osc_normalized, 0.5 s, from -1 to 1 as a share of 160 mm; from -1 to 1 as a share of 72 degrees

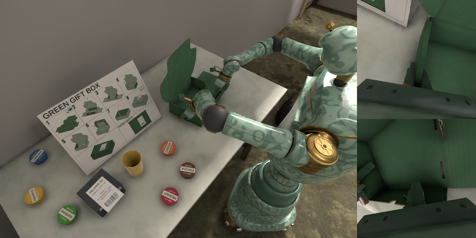R 508 -102 949, 19 41 -89, -2 -91 -42, 0. L 595 82 938, 51 -1 -86, -1 -100 0, 10. Base. Camera 243 724 1835, 32 -53 -79, -86 -50 -1

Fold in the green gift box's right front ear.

[0.065, -0.082, 0.182, 0.013, 0.005, -0.001, 1.00, 0.000, 0.000, 0.000, 0.000, 0.000, 0.000, 1.00, 0.000, 0.000, 0.000]
